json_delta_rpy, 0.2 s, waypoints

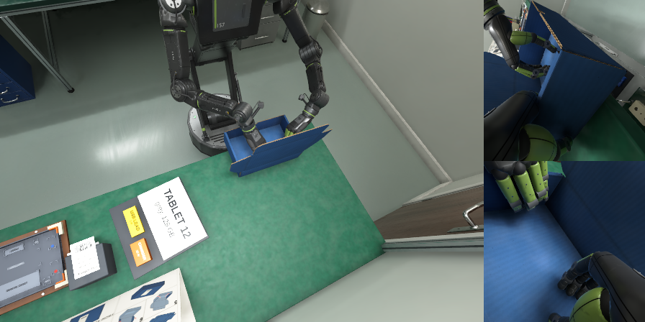R 551 -31 819, -4 -2 -100, 90 44 -5, 32, tips 15 24 125, 21 72 126, 4 70 125, -12 71 122, -28 72 109. L 577 162 823, 50 -2 -87, -1 100 -2, 7, tips 14 -48 122, 21 -70 125, 4 -70 124, -13 -70 122, -27 -85 110. Base. Camera 918 -349 1740, -32 23 -92, 37 92 10

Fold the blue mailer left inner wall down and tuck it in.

{"right": {"position": {"x": 0.2, "y": 0.4, "z": 1.8}, "rotation": {"roll": -1.0, "pitch": 1.5, "yaw": 0.0}, "grip": 0.39, "thumb": {"thumb_x": 0.2, "thumb_y": 0.2, "thumb_z": -0.6}, "index": {"index_x": 1.0, "index_y": 8.7, "index_z": 0.9}, "middle": {"middle_x": 0.0, "middle_y": 0.1, "middle_z": 0.1}, "ring": {"ring_x": 0.0, "ring_y": -0.8, "ring_z": 0.3}, "little": {"little_x": -0.1, "little_y": 0.1, "little_z": 0.0}}, "left": {"position": {"x": 0.7, "y": 0.1, "z": 1.4}, "rotation": {"roll": 0.8, "pitch": -0.1, "yaw": 0.3}, "grip": 0.38, "thumb": {"thumb_x": 1.0, "thumb_y": 23.1, "thumb_z": 1.2}, "index": {"index_x": 0.0, "index_y": -4.7, "index_z": -0.1}, "middle": {"middle_x": 0.0, "middle_y": -6.6, "middle_z": 0.6}, "ring": {"ring_x": 0.1, "ring_y": -5.2, "ring_z": 0.0}, "little": {"little_x": -0.4, "little_y": -4.8, "little_z": -1.4}}, "base": {"forward": 0.5, "left": 0.1, "turn_left": 0.0}}
